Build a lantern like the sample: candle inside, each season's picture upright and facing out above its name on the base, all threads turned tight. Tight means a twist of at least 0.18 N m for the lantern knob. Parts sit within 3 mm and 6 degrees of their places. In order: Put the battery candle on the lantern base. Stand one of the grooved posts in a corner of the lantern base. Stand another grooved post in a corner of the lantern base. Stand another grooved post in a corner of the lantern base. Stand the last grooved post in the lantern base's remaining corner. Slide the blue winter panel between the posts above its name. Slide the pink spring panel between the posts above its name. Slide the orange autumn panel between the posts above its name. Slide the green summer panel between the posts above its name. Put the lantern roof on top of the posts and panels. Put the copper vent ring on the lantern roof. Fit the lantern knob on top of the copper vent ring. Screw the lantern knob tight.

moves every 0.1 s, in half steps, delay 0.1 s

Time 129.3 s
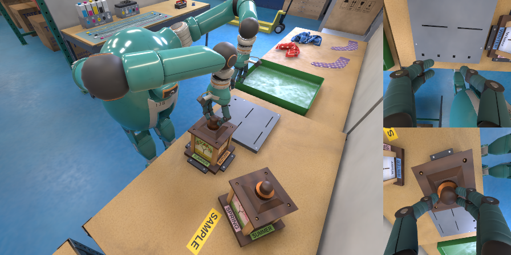C548 R522616369499600499430500571032t500475645i512524646m488524646e458552332 L554619433500600500438500421049t500534645i512467646m488467647e560560508

R499500501500382500500
R500500503500382500500
R499500501499380499500
R499502501500380500500
R499502501500382500500e504516496
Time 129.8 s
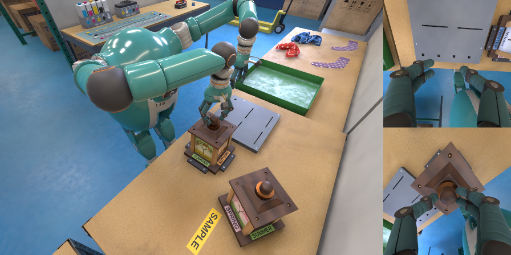C548 R522616369500600499405499469034t500474645i512525646m488525646e459558330 L554619433500600500438500421049t500534645i512467646m488467647e560560508

R499500501500382500500
R497498500499380499500
R499500499499380501500
R499500499499382501500
R499500499500382500500e501514496
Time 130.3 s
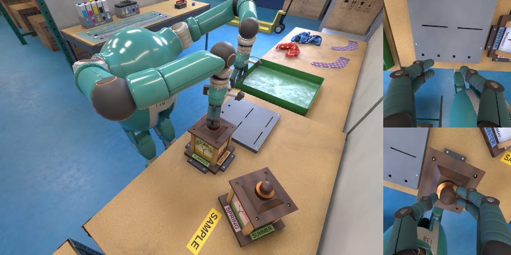C548 R522616369499600499474499404034t500474645i512525646m488525646e460563328 L554619433500600500438500421049t500534645i512467646m488467647e560560508

R497502500500380500500
R499500499500380500500
R500500500500382500500
R501500499500382500500
R501500499500380500500e503512500
